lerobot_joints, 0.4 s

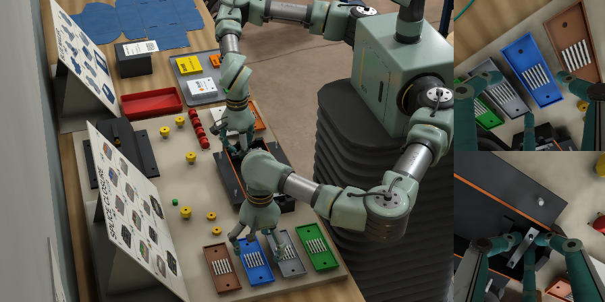R joints 99 30 -107 113 -111 86 -34, 440 -101 56, -2 5 -100, 0 -100 -5, 21, tips 0 -21 146, 14 9 145, -15 9 146. L joints 86 50 -85 100 -129 113 13, 501 286 78, 0 0 -100, 100 0 0, 90, tips 0 53 147, 46 -26 146, -46 -26 146. Torso joints 318. Base. Camera 851 1388 1291, -19 -76 -62, -96 26 -2
{"right_j1.pos": 98.9, "right_j2.pos": 30.2, "right_j3.pos": -107.4, "right_j4.pos": 112.7, "right_j5.pos": -111.3, "right_j6.pos": 85.9, "right_j7.pos": -34.4, "right_grip.pos": 15, "right_thumb_x.pos": 0.0, "right_thumb_y.pos": -21.1, "right_thumb_z.pos": 146.0, "right_index_x.pos": 14.4, "right_index_y.pos": 8.6, "right_index_z.pos": 145.0, "right_middle_x.pos": -15.4, "right_middle_y.pos": 9.1, "right_middle_z.pos": 145.5, "left_j1.pos": 85.8, "left_j2.pos": 50.4, "left_j3.pos": -84.6, "left_j4.pos": 100.5, "left_j5.pos": -129.5, "left_j6.pos": 113.1, "left_j7.pos": 12.9, "left_grip.pos": 63, "left_thumb_x.pos": 0.0, "left_thumb_y.pos": 52.9, "left_thumb_z.pos": 146.5, "left_index_x.pos": 46.0, "left_index_y.pos": -26.5, "left_index_z.pos": 146.5, "left_middle_x.pos": -45.7, "left_middle_y.pos": -26.5, "left_middle_z.pos": 146.5, "t1.pos": 317.8, "forward.pos": 0.0, "left.pos": 0.0, "turn_left.pos": 0.0}

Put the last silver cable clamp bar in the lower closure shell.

{"right_j1.pos": 100.4, "right_j2.pos": 30.6, "right_j3.pos": -106.8, "right_j4.pos": 112.7, "right_j5.pos": -110.0, "right_j6.pos": 86.9, "right_j7.pos": -35.4, "right_grip.pos": 24, "right_thumb_x.pos": 0.0, "right_thumb_y.pos": -22.5, "right_thumb_z.pos": 146.8, "right_index_x.pos": 24.1, "right_index_y.pos": 13.5, "right_index_z.pos": 147.7, "right_middle_x.pos": -23.1, "right_middle_y.pos": 12.7, "right_middle_z.pos": 147.5, "left_j1.pos": 85.8, "left_j2.pos": 50.3, "left_j3.pos": -84.6, "left_j4.pos": 100.4, "left_j5.pos": -129.5, "left_j6.pos": 113.1, "left_j7.pos": 12.9, "left_grip.pos": 64, "left_thumb_x.pos": 0.0, "left_thumb_y.pos": 52.5, "left_thumb_z.pos": 146.5, "left_index_x.pos": 45.9, "left_index_y.pos": -26.0, "left_index_z.pos": 146.4, "left_middle_x.pos": -46.0, "left_middle_y.pos": -26.7, "left_middle_z.pos": 146.5, "t1.pos": 317.7, "forward.pos": 0.0, "left.pos": 0.0, "turn_left.pos": 0.0}
